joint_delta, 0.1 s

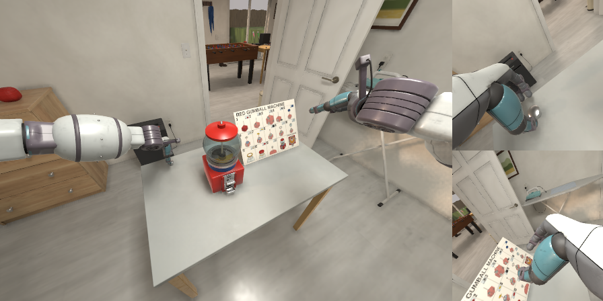R joints 113 75 -79 133 32 -79 146, 720 -334 1142, 74 35 -57, 43 -90 0, 27, tips 21 25 153, 22 92 155, 9 54 93. L joints 122 50 -120 96 45 -54 89, 828 318 800, 2 1 -100, -95 -32 -2, 50, tips 21 -23 153, 34 -93 155, 9 -93 154. Torso joints 418. Base. Head 0 41. Camera 227 0 1377, 75 0 -66, 0 -100 0

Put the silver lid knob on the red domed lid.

R500500500500500500500501t500500500i500500500m500501499 L491499502496492503506501t500500500i500500500m500500500 B500500500 E500500
